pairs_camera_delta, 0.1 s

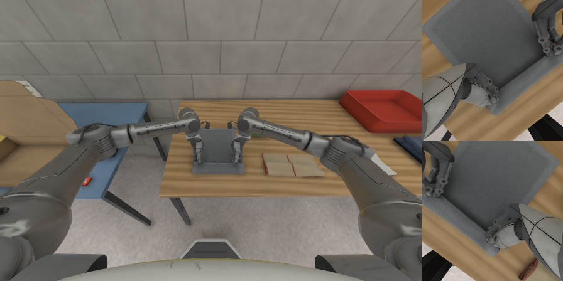R 126 105 715, -6 100 -6, -12 5 99, 0, tips 18 46 134, 25 52 135, 6 56 137, -11 52 132. L -58 106 717, 6 100 -6, -14 -6 -99, 0, tips 17 -45 135, 26 -51 135, 7 -58 137, -11 -52 132. Base. Head 0 49. Camera 644, 0 -66 -75

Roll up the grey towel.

R: position x=+0 y=-2 z=+8 rotation rx=+0.1 ry=+0.1 rz=+0.0 thumb thumb_x=+5 thumb_y=+34 thumb_z=-18 index index_x=-6 index_y=-20 index_z=-10 middle middle_x=+0 middle_y=-12 middle_z=-7 ring ring_x=+0 ring_y=+0 ring_z=+0 | L: position x=+0 y=-3 z=+8 rotation rx=+0.1 ry=-0.1 rz=+0.0 thumb thumb_x=+2 thumb_y=-20 thumb_z=-8 index index_x=-4 index_y=+9 index_z=-4 middle middle_x=-1 middle_y=+10 middle_z=-5 ring ring_x=+0 ring_y=+0 ring_z=+0 | base forward=+0 left=+0 turn_left=+0.0
